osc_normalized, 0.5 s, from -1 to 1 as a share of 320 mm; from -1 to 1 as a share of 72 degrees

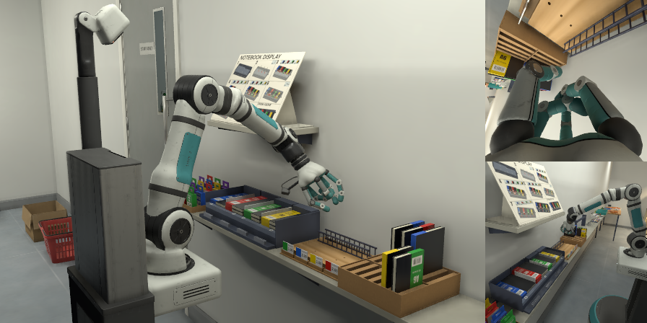R 631 -10 197, 36 -51 -78, 90 -1 43, 38, tips 0 -24 147, -15 4 116, 17 23 147, -17 23 146, 20 8 90. Base. Camera -465 -1173 637, 54 82 -19, 84 -55 -2

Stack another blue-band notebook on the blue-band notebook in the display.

[0.110, -0.434, 0.047, 0.213, -0.174, -0.589, 0.52, 0.000, 0.000, 0.000, 0.000, 0.000, 0.000, 0.000, 0.000, 0.000, 0.000, 0.000, 0.000, 0.000, 0.000, 0.000, 0.000, 0.000, 0.000]
